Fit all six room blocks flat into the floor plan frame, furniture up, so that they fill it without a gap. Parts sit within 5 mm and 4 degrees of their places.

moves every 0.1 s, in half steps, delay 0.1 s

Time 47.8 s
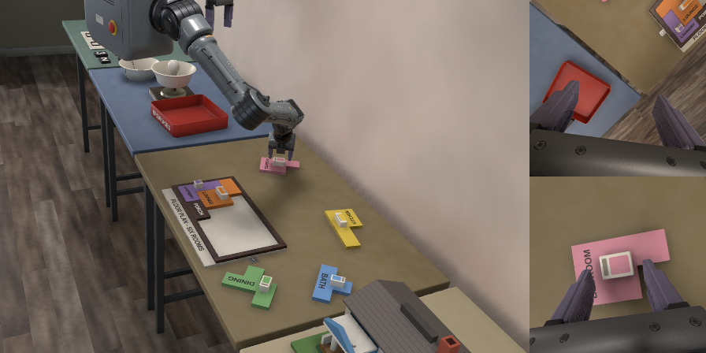C530 R531760736503588548600500494062e500670639 L465649763502600491446494416094e409566820

R501534519
R502522512500500500460
R500512504500500500460
R501504502500500500460
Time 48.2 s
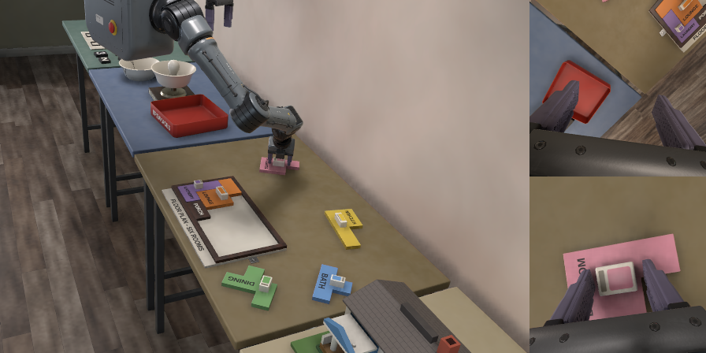C530 R531767740503588548600500494062e499675645 L465649763502600491446494416094e409566820

hold
R500500500500500500460
R500500500500500500460
R500496500500500500490
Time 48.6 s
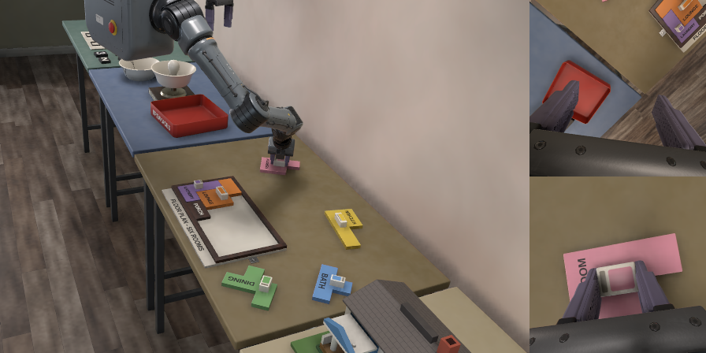C530 R531767740503588548600500494044e499676645 L465649763502600491446494416094e409566820

R501478497500502500490
R502454493500504500490
R500428477500512500500e500466453
R495416459500524500500
